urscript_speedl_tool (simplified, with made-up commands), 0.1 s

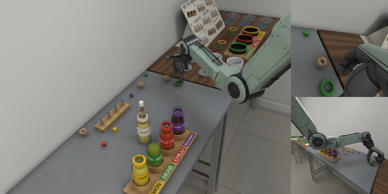R 125 759 1203, 0 100 0, -10 0 99, 66, tips 20 13 149, 31 99 150, 8 99 150, -13 48 80. Base. Camera 810, -4 59 81, 100 6 0

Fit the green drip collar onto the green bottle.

speedl(in_tool([0.000, 0.000, 0.000, 0.00, 0.00, 0.00]), a=5)
rq_move(108)
set_thumb([0.000, 0.000, 0.000])
set_index([0.000, 0.000, 0.000])
set_middle([0.000, 0.000, 0.000])
set_ring([0.000, 0.000, 0.000])
set_base([0.000, 0.000, 0.00])
